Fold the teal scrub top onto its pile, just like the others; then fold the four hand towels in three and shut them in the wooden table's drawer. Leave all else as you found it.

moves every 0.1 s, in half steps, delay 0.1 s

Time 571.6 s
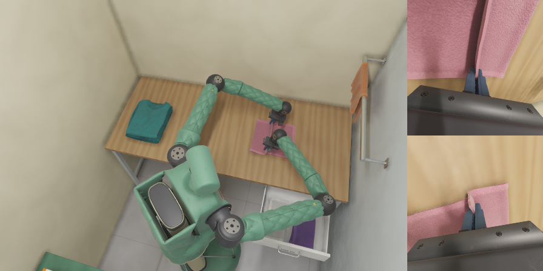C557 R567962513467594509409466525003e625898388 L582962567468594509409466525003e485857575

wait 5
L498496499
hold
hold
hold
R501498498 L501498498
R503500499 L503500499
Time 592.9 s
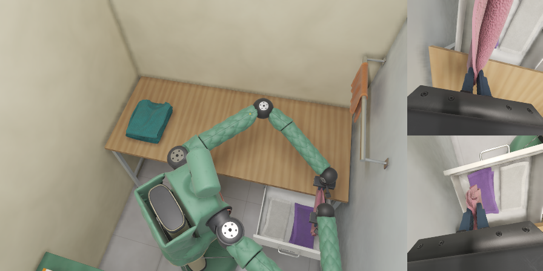C557 R622936370502600496404503527009e593871249 L638936424505600506404503527009e553844510

R500534475 L502536476501500498500
R499536481498498499500 L499536481502500496500
R500538484498500499500 L500538484e518532471
R498538487498500499500 L500536488e517532473
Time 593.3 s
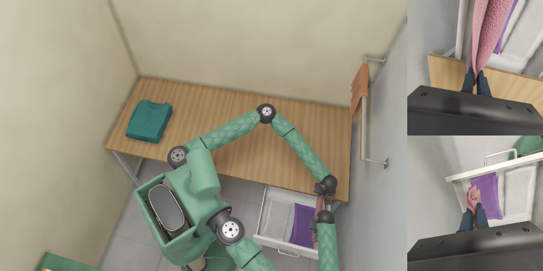C557 R623945365503600495404504527009e590873247 L639945419506600507404504527009e556849506

R499532490 L498532492e514532478
R498528495498500499500 L497530496e512530482
R497526496 L499526497499500497500
R496520498 L498518499
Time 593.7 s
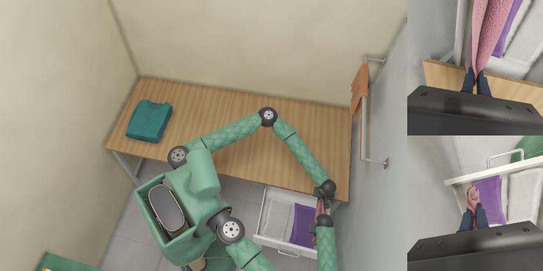C557 R624953363504600494404505527009e590873247 L639953417507600506404505527009e558853504

R497514501 L497514501
R497508501 L497508501
R498504499 L497504501
hold
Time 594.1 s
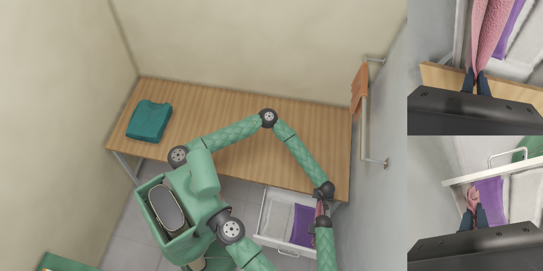C557 R624956363504600494404505527009e590874247 L639956417507600506404505527009e558855504

hold
hold
hold
hold
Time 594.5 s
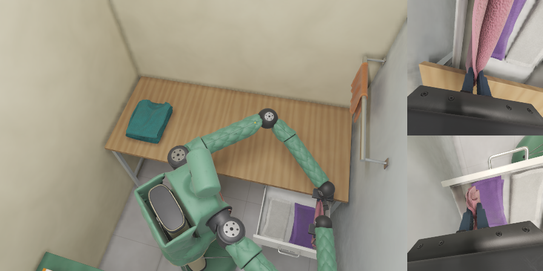C557 R624956363504600494404505527009e590874247 L639956417507600506404505527009e558855504

R494496503 L495498504
L493498505
hold
hold
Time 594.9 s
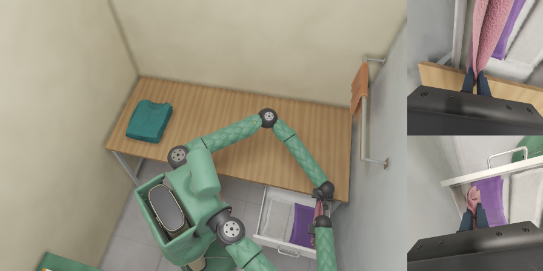C557 R623956363504600494404505527009e590874247 L638956417507600506404505527009e558855505

R497496501
hold
hold
hold
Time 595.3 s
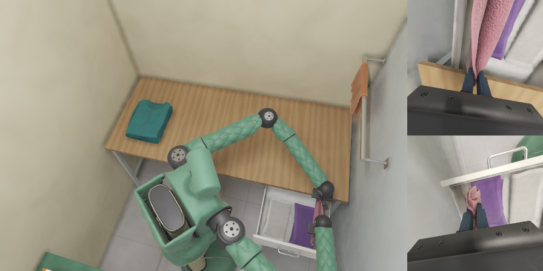C557 R623956363504600494404505527009e590874247 L638956417507600506404505527009e558855505

hold
R498504499 L500504500
R501514498 L503514499
R505530496 L505530498
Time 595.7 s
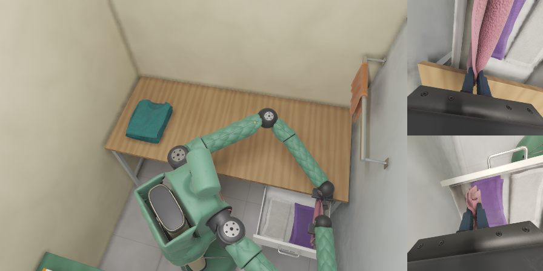C557 R624958363504600494404505527009e590874247 L639958417507600506404505527009e558856504

R508544498 L508544498e516540470
R506552497 L506552497e513538473
R502556496 L504554497
R500554500e521508520 L500554500501500498500
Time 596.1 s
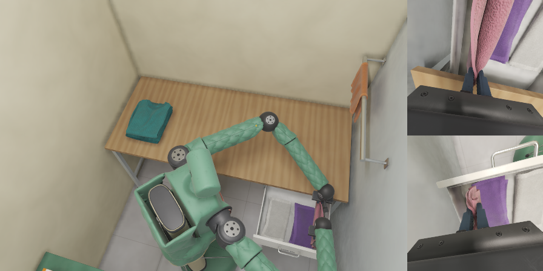C557 R625969362503600494404505527009e592877249 L641969417507600506404505527009e560863501

R495554502499500497500 L495552502
R484550505498500495500 L484550505501502494500
R471550507498498492500 L471550507500502491500
R460544510496498491500 L462544511500500488500
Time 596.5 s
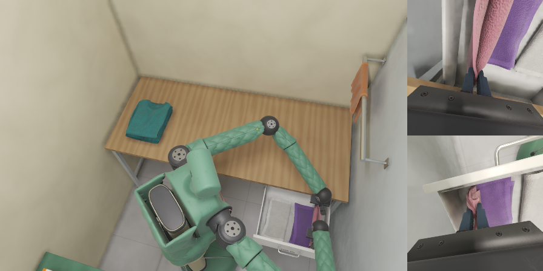C557 R623982363507600493404508526009e595879252 L638981417511599507404508528009e560869501

R455542512497500489500 L455544512500500488500
R455540512497500489500 L452540513497502489500e493518517
R458536511496498491500 L457536513497502489500
R456532510496500491500 L458532511497502489500
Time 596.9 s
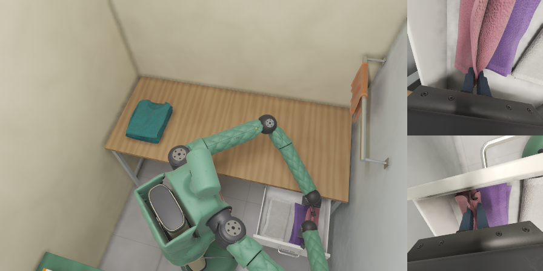C557 R615990365513599491405515526009e598884256 L630990419517598506405515528009e558871507

R460526510498500492500 L460526510498500492500
R470516509498498495500 L472514510498500495500
R481508506498500495500 L481508506
R490502501 L489502503499500497500
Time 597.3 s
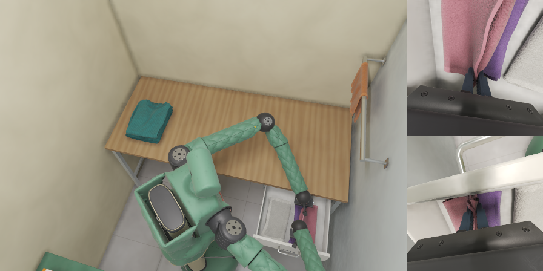C557 R607996367518598490405520526009e600887259 L622996421522597504406520528009e556873510

hold
hold
hold
hold
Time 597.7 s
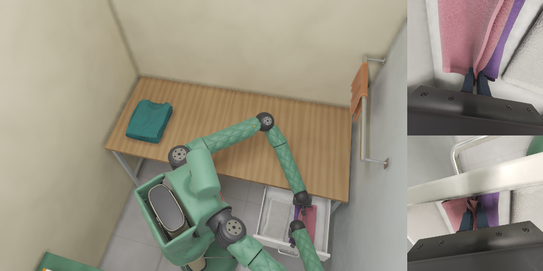C557 R607996367518598490406520526009e601887259 L622996421522597504406520528009e556873511

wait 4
R497498501
R496498500500500500510 L497498501501500498510
R495496502 L495498502
R493496501499500497511 L492496502498500499503
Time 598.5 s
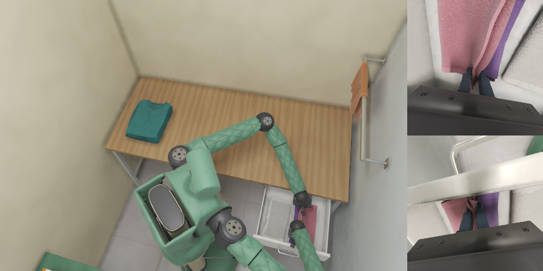C557 R606996367518598490405520526020e600887259 L622996421523597505406521528020e556873511

R489496503 L491496504e501502498
R488498505500500500512 L486498504500500500512e502504496
R486498504e509498509 L485496503e500506496
R482496504 L482496504
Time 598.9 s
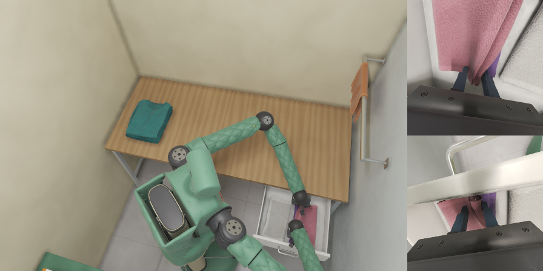C557 R604996368518598490406520526032e601888260 L620996422522597504406520528032e555872512

R478494506 L479496505
R473498508499500502500 L474498506501500503500
R470496509500500504500 L470494509
R470494509502500505503 L470492509501500503503
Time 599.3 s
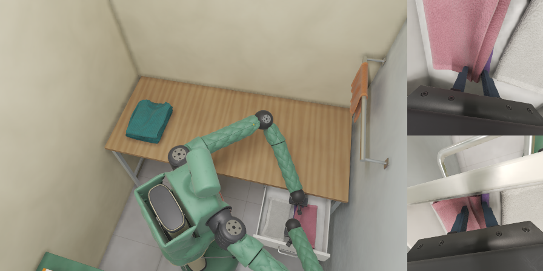C557 R599996369517598490405519526032e602888262 L615996423521598505406519528032e554871514

R476490507 L475490509503500504500
R483482507503500504500 L481484506502500505500
R488468505503500506500 L489470503502498508500
R492454502502500508500 L494454503502498508500
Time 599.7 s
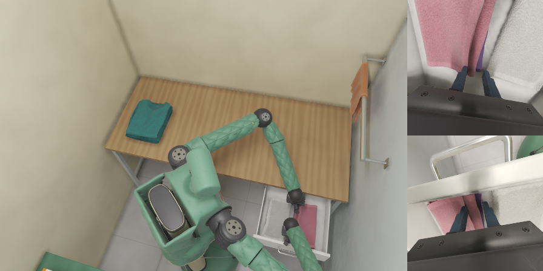C557 R596992370513599491405515526035e601888260 L611992425517598506405515528035e553869516

R495440502502500508500 L495440502502500508500e502460492
R498430504502500508500e488476484 L496428503502500508500e501454494
R506422501501500507500e488468484 L504420500502500508500e497458496
R513416500502500505500e488466484 L513416500502498505500e500460496
